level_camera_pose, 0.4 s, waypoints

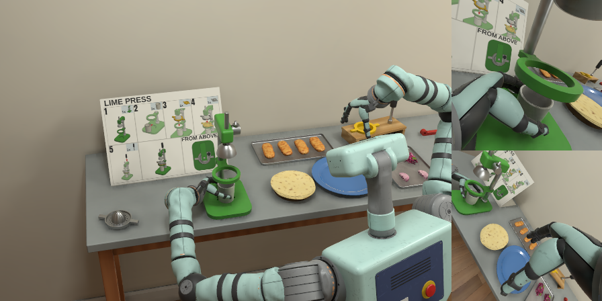R 376 765 1306, 0 100 0, -52 0 86, 81, tips 13 -10 103, 18 89 104, 3 90 105. L 4 1044 1378, 89 40 21, 23 1 -97, 65, tips 13 0 104, 18 -78 105, 3 -78 105. Base. Camera 1103, 0 54 84, 100 0 0
R594691576500600500448500586081t500500500i500500500m500500500 L501761595589540521523501403065t500500500i500500500m500500500 B500500500

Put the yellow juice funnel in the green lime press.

L484755589589540521523501403066t500501500
